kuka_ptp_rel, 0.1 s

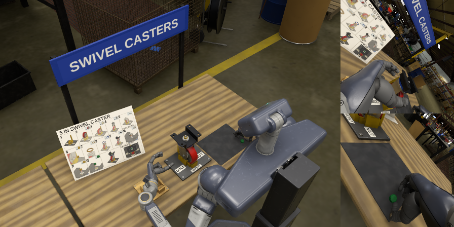R joints 103 3 -55 111 38 -98 -62, 344 -344 20, 0 0 -100, 91 42 0, 20, tips 17 23 107, 17 71 108, 6 43 74, -10 40 66, -21 39 59. L joints 107 61 -108 108 149 -44 -1, 400 200 234, 2 -100 0, -100 -2 10, 70, tips 15 -4 125, 24 -89 126, 7 -89 125, -10 -40 66, -21 -39 59. Torso joints 571. Base. Camera -310 731 1472, 55 -43 -72, -63 -78 -1

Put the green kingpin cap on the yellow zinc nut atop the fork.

R: PTP_REL {A1 0.17, A2 -0.91, A3 0.27, A4 -0.73, A5 -0.70, A6 0.60, A7 -1.31}
R: GRIP(19.8)
L: GRIP(70.0)
